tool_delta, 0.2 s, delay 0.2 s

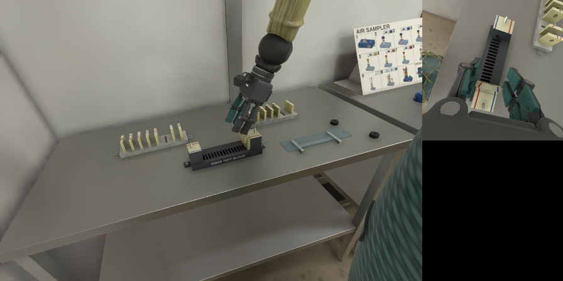R 50 339 571, -47 87 -13, -26 0 97, 51. Base. Camera 457, -5 57 82, 100 10 0

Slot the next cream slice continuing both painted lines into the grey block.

R484500528500500500490 B500500500
